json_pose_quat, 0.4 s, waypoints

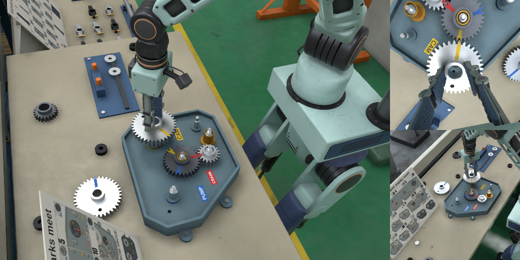R 438 -67 129, 0 0 -100, 60 80 -1, 39. Base. Camera 605 551 828, -27 -60 -75, -94 34 7
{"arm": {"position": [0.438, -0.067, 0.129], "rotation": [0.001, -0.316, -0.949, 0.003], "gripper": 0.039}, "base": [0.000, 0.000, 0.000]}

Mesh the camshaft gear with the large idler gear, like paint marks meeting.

{"arm": {"position": [0.438, -0.066, 0.128], "rotation": [0.000, -0.315, -0.949, 0.004], "gripper": 0.026}}
